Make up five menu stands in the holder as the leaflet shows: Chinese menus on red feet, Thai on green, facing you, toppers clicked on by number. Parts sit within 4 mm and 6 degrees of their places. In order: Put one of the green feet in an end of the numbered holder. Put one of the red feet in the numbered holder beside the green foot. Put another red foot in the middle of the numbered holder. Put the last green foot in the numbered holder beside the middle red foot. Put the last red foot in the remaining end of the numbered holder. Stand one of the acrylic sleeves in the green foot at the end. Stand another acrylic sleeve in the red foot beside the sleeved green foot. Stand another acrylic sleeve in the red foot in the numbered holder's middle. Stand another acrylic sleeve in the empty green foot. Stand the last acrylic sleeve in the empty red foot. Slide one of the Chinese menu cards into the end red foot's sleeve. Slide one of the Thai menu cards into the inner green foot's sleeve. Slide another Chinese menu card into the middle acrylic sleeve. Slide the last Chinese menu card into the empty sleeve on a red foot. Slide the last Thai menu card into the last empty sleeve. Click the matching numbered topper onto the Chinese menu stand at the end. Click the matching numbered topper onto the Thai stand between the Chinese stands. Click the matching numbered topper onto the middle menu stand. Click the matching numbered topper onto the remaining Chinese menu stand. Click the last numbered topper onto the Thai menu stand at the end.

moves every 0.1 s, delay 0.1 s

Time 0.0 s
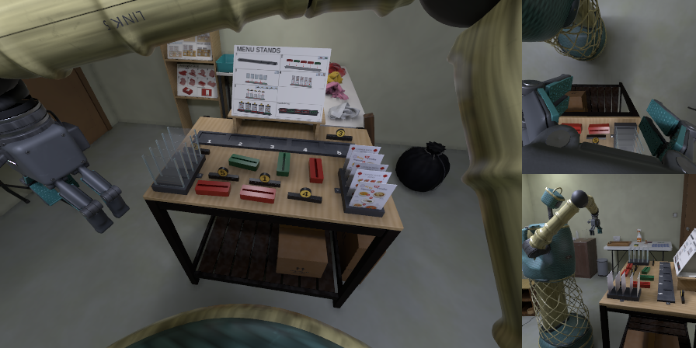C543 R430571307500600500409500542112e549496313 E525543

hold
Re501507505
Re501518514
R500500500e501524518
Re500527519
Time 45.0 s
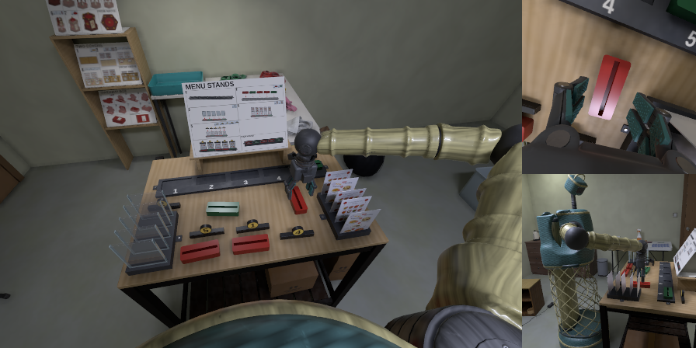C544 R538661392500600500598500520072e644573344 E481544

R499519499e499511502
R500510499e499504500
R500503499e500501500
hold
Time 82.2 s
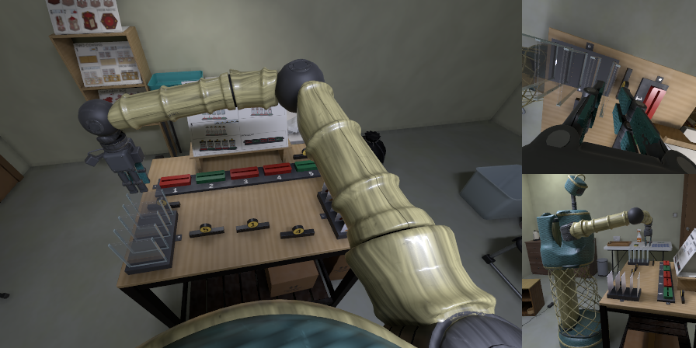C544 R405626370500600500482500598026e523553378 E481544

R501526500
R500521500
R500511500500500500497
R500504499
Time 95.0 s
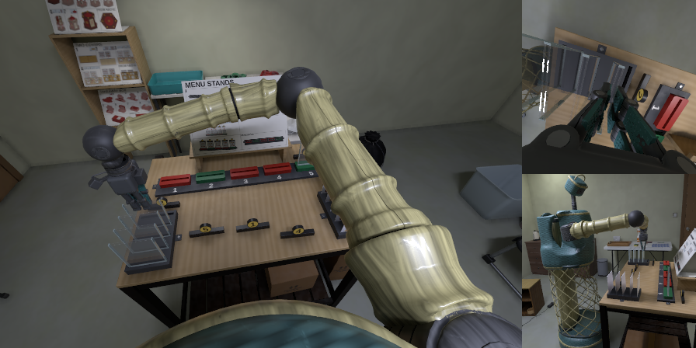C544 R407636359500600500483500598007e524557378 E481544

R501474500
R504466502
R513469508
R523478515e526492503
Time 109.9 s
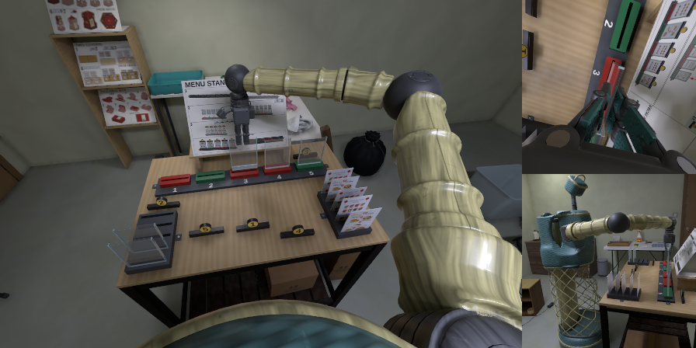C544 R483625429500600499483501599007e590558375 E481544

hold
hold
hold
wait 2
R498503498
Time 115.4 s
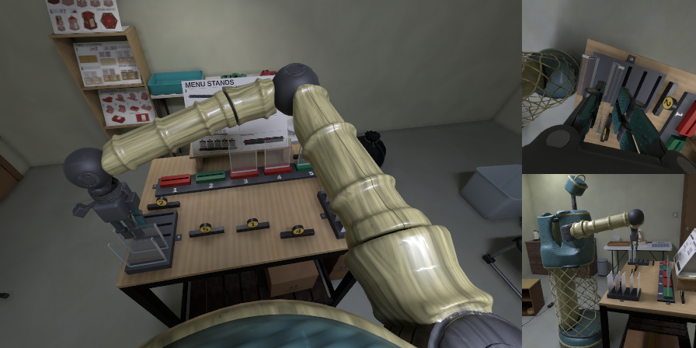C544 R411636337500600500483500599024e521555377 E481544

hold
hold
R501500500
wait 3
R500500500500500500476
hold
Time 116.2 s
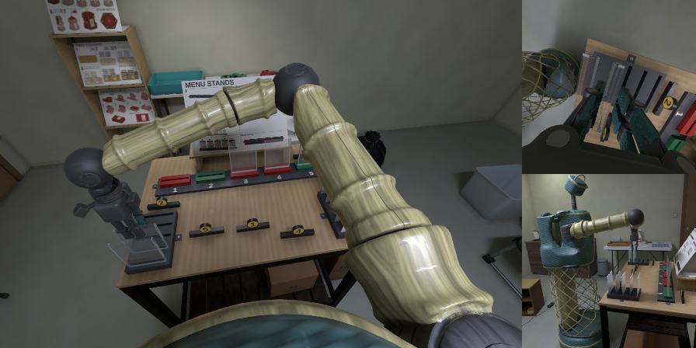C544 R411636337500600500483500599024e521555377 E481544

hold
hold
R499497499
R499490499
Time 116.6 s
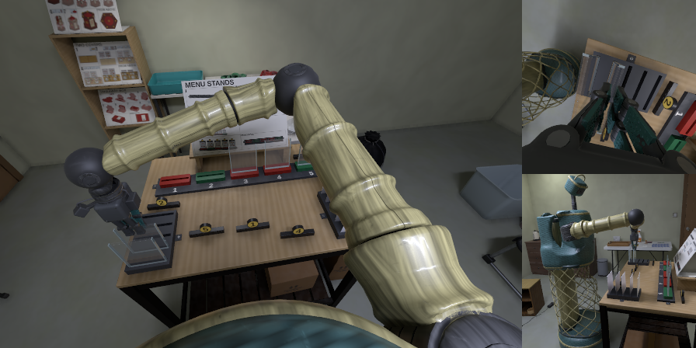C544 R411636337500600500483500599007e521555377 E481544

R500479501
R501468503
R504466509
R509474520e518491502
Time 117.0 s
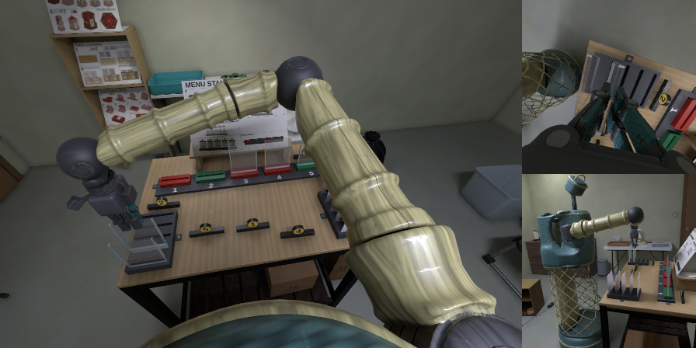C544 R411628337500600500483500599007e523550377 E481544

R514484534e525499505
R519493548
R522498555
R524500557
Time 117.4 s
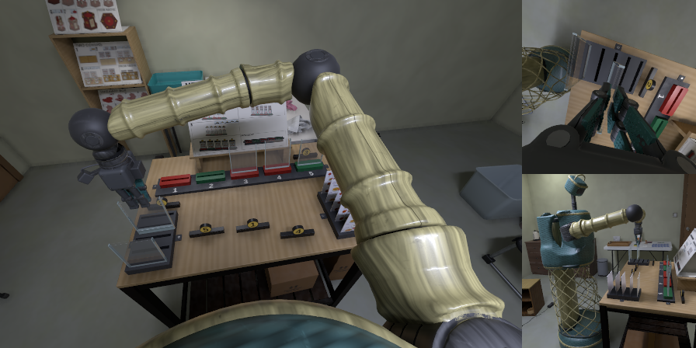C544 R417620352500600500483500599007e533549378 E481544

R524499558
R524499558e528508503
R524500558
R523500558
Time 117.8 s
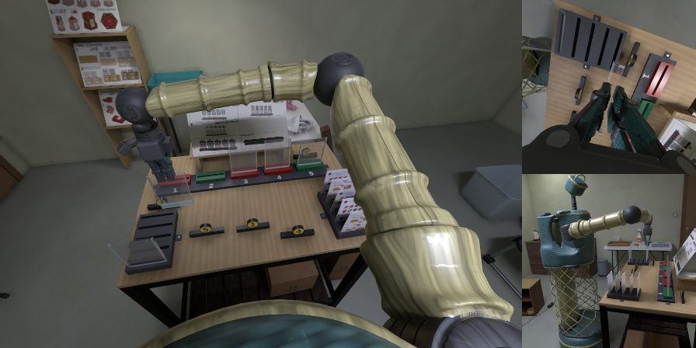C544 R428620377500600500483500599007e547551380 E481544

R523499556
R522499554501501500500
R520499549
R518499544
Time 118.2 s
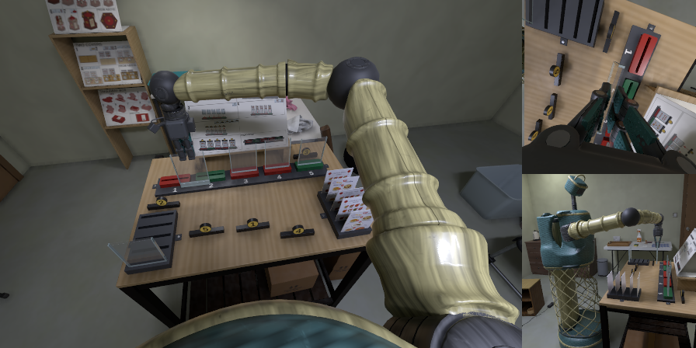C544 R438619402500600499483501599007e556553381 E481544

R514501537
R511503530
R508507521e501509502
R505511512
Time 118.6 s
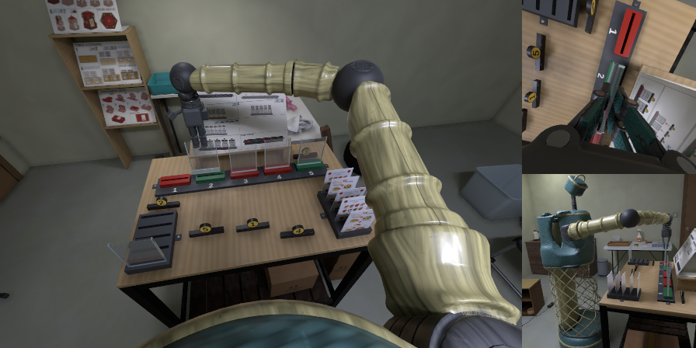C544 R445620418500600499484500599007e558555381 E481544

R502512504
R500507501
R499502499
R499500499
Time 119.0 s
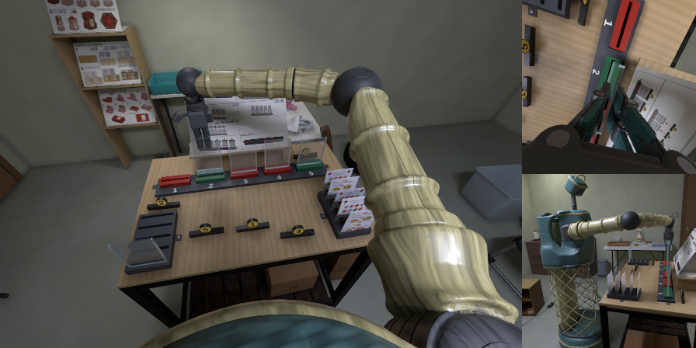C544 R447625423500600500484500599007e559558381 E481544

hold
hold
R499503498
R498506496499499499500
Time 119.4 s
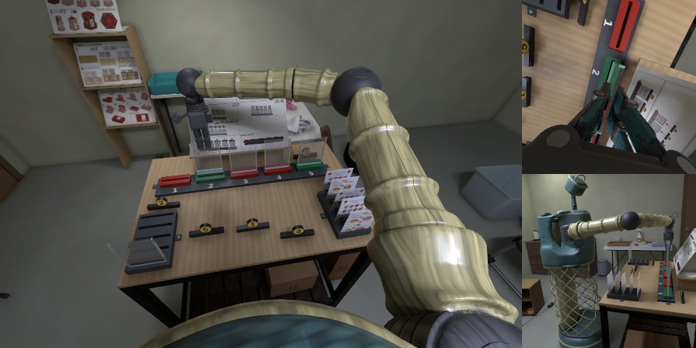C544 R446625423500600500484500599007e559558381 E481544

R498507497
R499507499500500500500
R500509499
R500511499
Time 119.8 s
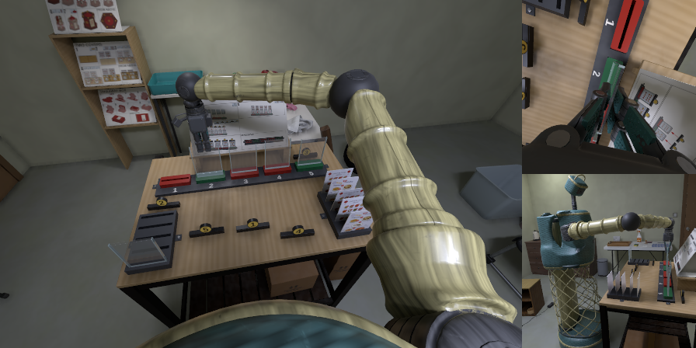C544 R446629422500600500483500599007e558560381 E481544

R500511499
R499508499
R500503499
R500501499
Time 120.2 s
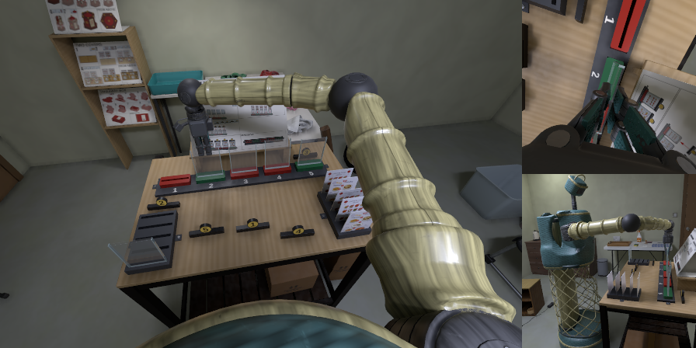C544 R446633422500600500483500599007e558562382 E481544

hold
hold
R500500500500500500500
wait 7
R500500500500500500509
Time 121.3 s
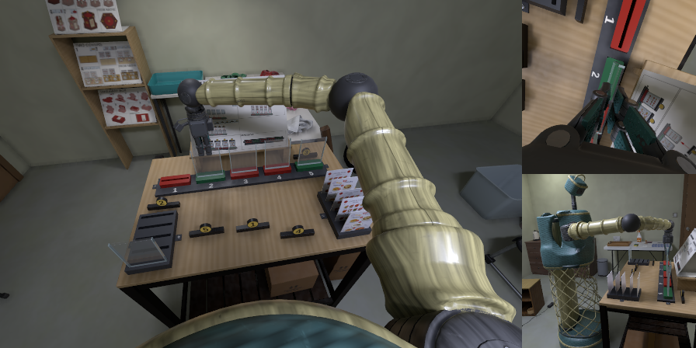C544 R446633422500600500483500599007e558562382 E481544

hold
R500500500500500500510
R500500500500500500505
R500498499500500500497
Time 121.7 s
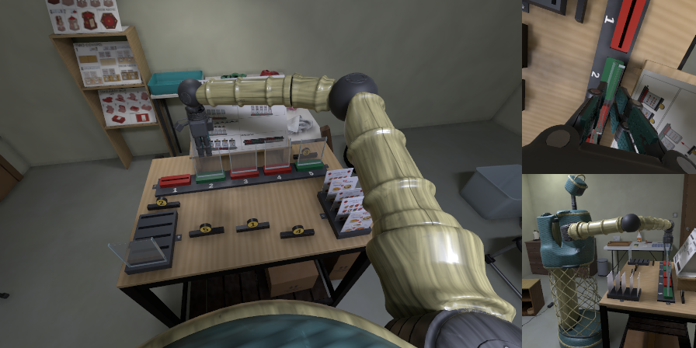C544 R446633422500600500483500599018e558562382 E481544

R499493499
R499487499500500500504
R499480498
R498476495
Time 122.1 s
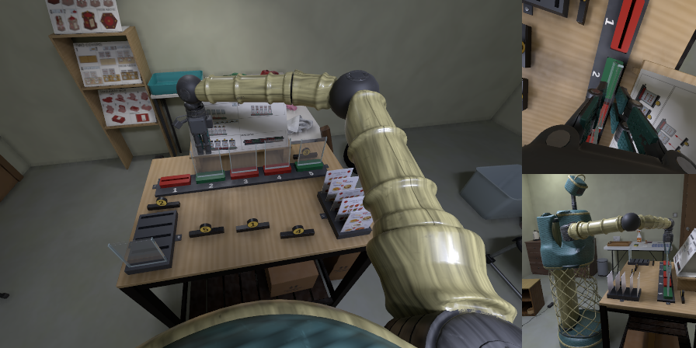C544 R446629422500600500483500599017e558560382 E481544

R495477486
R491482474
R486491461
R483499451500500499503
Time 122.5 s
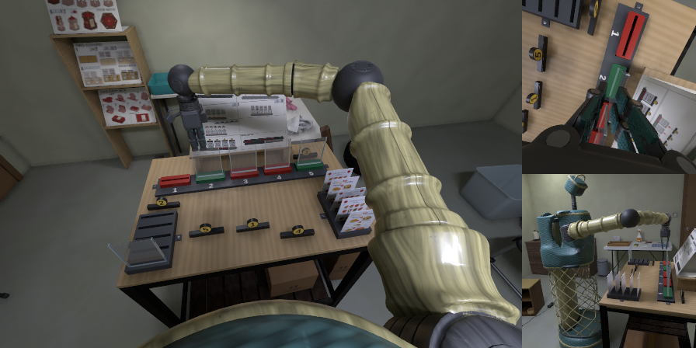C544 R443620413500600500483500599017e558555381 E481544

R481502446e490498500
R480503443
R481503443
R480502443499500501500
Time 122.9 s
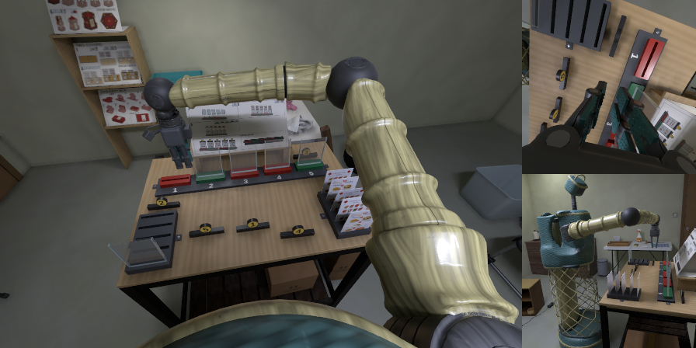C544 R435621389501600501483499599020e554553380 E481544

R480502443
R480503443499500500504
R480503443e473498498
R480502443e470498497
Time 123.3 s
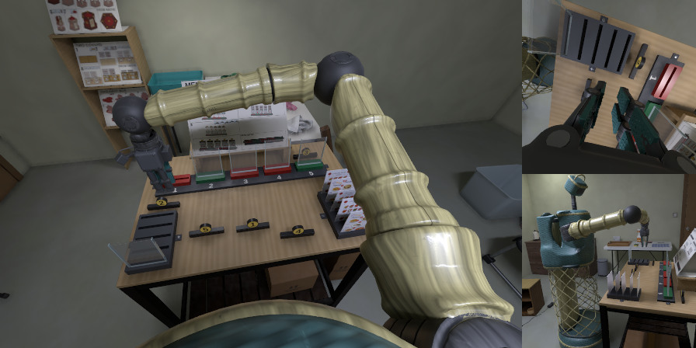C544 R426622364500600500483500599025e545550380 E481544

R481502445e470496496
R482502448e469496495
R484502452e471499495
R486504458
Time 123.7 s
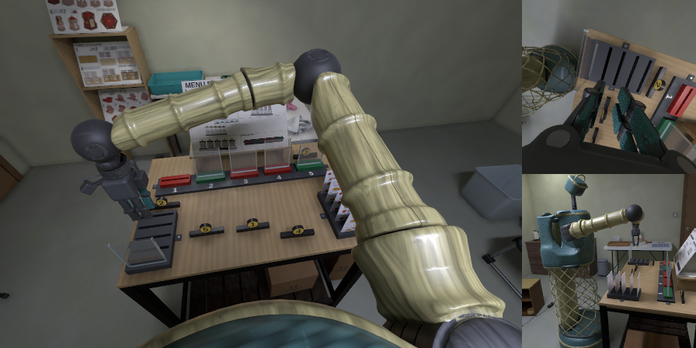C544 R418623340500600500483500599024e532548378 E481544

R488509466
R491514475
R495519484
R498520492
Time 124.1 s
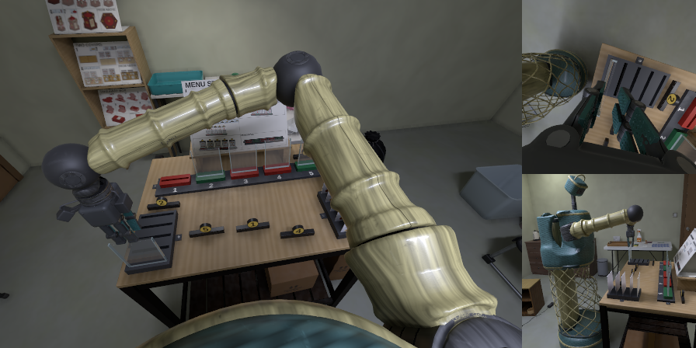C544 R413628327500600500483500599024e521549376 E481544

R499519498
R500515500
R500509500
R500504500
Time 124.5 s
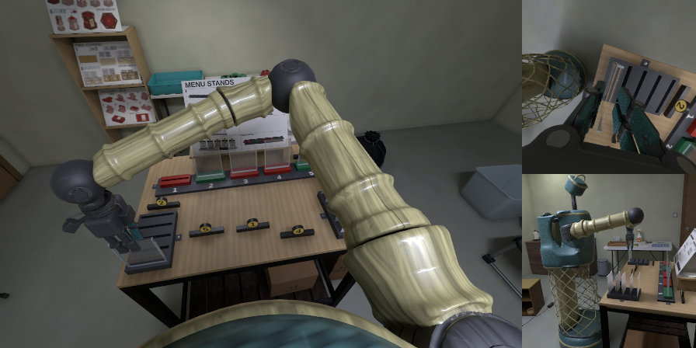C544 R413636326500600500483500599024e518553376 E481544

hold
hold
R500500500500500500476
hold
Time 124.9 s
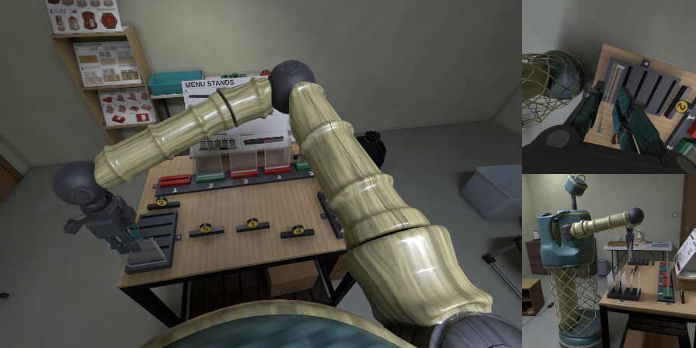C544 R413636326500600500483500599024e518553376 E481544

hold
hold
hold
R500496500
